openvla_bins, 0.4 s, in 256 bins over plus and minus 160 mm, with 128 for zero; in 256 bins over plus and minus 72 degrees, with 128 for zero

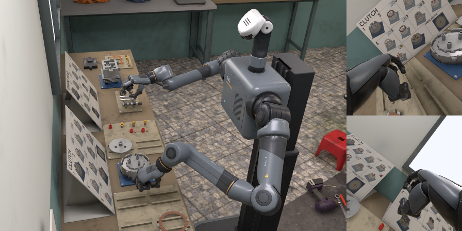R -226 -98 1854, -62 76 17, -67 -40 -63, 14, tips 17 25 108, 26 67 109, 6 44 75, -13 40 66. L -103 284 1505, -5 81 59, 99 -3 12, 14, tips 17 -25 107, 26 -67 109, 6 -44 74, -13 -40 66. Base. Camera 1154, 4 -83 -55

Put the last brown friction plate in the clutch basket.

128 128 128 128 128 128 37 128 128 128 128 128 128 128 128 128 128 128 128 160 183 77 126 104 111 37 128 128 128 128 128 128 128 128 128 128 128 128 128 128 128
